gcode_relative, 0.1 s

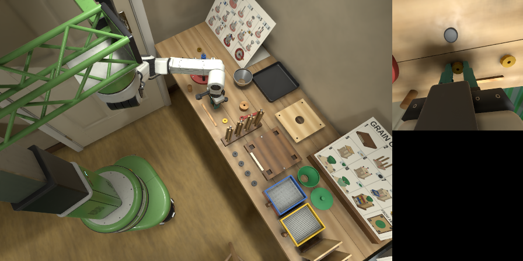R 703 -29 19, 0 1 -100, -13 -99 0, 26. Base. Camera 295 -491 1203, 19 32 -93, 80 -60 -4

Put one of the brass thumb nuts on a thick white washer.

G91 G1 X0.4 Y-0.2 Z16.5 A0.0 B0.0 C0.0 S0.0
